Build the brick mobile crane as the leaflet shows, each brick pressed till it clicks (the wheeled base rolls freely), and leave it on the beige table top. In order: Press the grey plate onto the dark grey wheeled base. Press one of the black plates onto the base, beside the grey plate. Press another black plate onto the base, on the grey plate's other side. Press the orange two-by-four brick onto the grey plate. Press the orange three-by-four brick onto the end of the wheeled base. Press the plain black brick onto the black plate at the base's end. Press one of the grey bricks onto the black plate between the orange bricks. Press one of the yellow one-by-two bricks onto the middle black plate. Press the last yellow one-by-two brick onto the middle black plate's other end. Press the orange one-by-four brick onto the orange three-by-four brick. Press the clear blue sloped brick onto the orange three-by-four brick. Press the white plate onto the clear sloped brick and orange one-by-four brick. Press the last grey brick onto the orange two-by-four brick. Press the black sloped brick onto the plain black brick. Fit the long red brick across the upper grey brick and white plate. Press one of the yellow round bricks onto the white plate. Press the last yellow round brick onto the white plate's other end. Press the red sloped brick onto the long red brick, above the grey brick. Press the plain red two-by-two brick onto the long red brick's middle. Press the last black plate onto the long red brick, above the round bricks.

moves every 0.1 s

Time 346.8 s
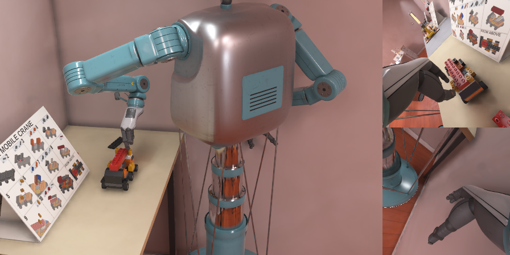C527 R574751698541591495423537551096t515488623i521606624m504606625e622664648 L441717640500600499517501599013t515473624i515433626m507458573e408643615

L499500497
L498500496t500495500i501507500
L498500495501500500500t500495500i500506500
L498501496t500496500i500505500
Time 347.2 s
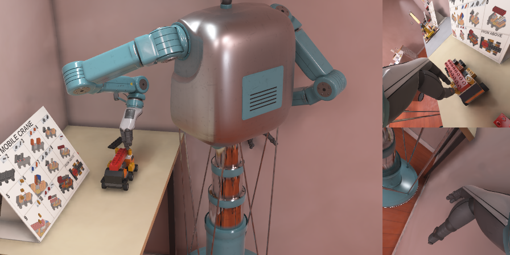C527 R574751698541591495423537551096t515488623i521606624m504606625e622664648 L440717639500600500517500599004t515468624i516441626m507457574e408642613

L499504498t500496500
L500506500t500499500i500503499
L500507501t500495499i501506498m500500499
L500506501t500498500i500500499m499500500
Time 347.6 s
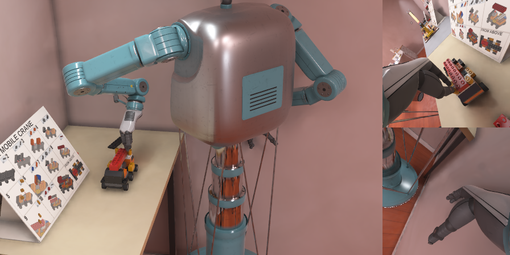C527 R574751698541591495423537551096t515488623i521606624m504606625e622664648 L440719638500600500517500599000t515463624i517447625m507456574e408643613

L500506501t500498500i500498500
Lm500500501
L501504500
L501502499t499504501
